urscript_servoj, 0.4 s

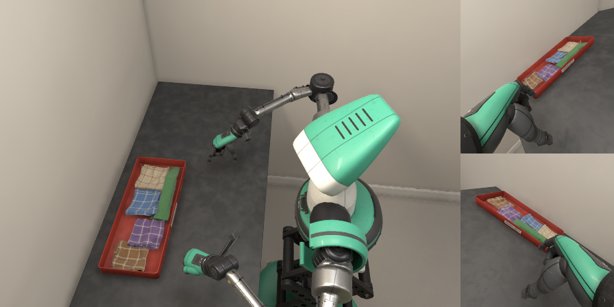R joints 54 96 -50 134 79 -48 40, 414 -254 1020, 0 22 -98, 99 16 4, 63, tips 15 -6 124, 15 100 125, 6 43 74, -10 41 66, -21 40 59. L joints 102 86 -97 132 79 -49 35, 426 203 1024, 0 -21 -98, -94 33 -7, 61, tips 14 5 124, 15 -99 125, 6 -43 74, -10 -41 66, -22 -39 59. Torso joints 281. Base. Camera 254 805 2229, 8 -67 -74, -99 -12 0
servoj([0.9482, 1.6674, -0.8760, 2.3377, 1.3766, -0.8376, 0.6926]) # right
rq_move(88) # right
set_thumb([0.015, -0.006, 0.124]) # right
set_index([0.015, 0.100, 0.125]) # right
set_middle([0.006, 0.043, 0.074]) # right
set_ring([-0.010, 0.041, 0.066]) # right
set_little([-0.021, 0.040, 0.059]) # right
servoj([1.7875, 1.4973, -1.6971, 2.3073, 1.3747, -0.8466, 0.6071]) # left
rq_move(92) # left
set_thumb([0.014, 0.005, 0.124]) # left
set_index([0.015, -0.099, 0.125]) # left
set_middle([0.006, -0.043, 0.074]) # left
set_ring([-0.010, -0.041, 0.066]) # left
set_little([-0.022, -0.039, 0.059]) # left
set_torso([0.281])
set_base([0.000, 0.000, 0.0000])

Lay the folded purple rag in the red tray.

servoj([0.9474, 1.6961, -0.8802, 2.3480, 1.3936, -0.8192, 0.6792]) # right
set_thumb([0.015, -0.006, 0.125]) # right
servoj([1.7880, 1.5071, -1.6932, 2.3128, 1.3852, -0.8538, 0.5920]) # left
rq_move(94) # left
set_thumb([0.015, 0.005, 0.124]) # left
set_middle([0.006, -0.043, 0.073]) # left
set_little([-0.021, -0.039, 0.059]) # left
set_base([0.000, 0.000, -0.0001])
